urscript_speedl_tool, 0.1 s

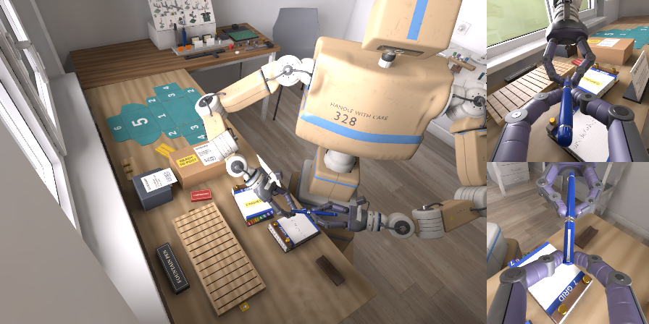R 211 765 523, 80 50 -33, -33 -11 -94, 6, tips 0 -11 145, 0 11 146. L 278 743 502, -93 23 29, 32 11 94, 5, tips 0 10 145, 0 -11 146. Base. Camera 914, 5 72 69, 100 -7 0

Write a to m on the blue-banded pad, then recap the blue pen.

speedl(in_tool([0.000, 0.000, 0.000, 0.00, 0.00, 0.00]), a=5) # right
rq_move(255) # right
set_thumb([0.000, 0.000, 0.000]) # right
set_index([0.000, 0.000, 0.000]) # right
speedl(in_tool([-0.005, 0.005, 0.040, 0.00, 0.00, 0.00]), a=5) # left
rq_move(255) # left
set_thumb([0.000, 0.000, 0.000]) # left
set_index([0.000, 0.000, 0.000]) # left
set_base([0.000, 0.000, 0.00])
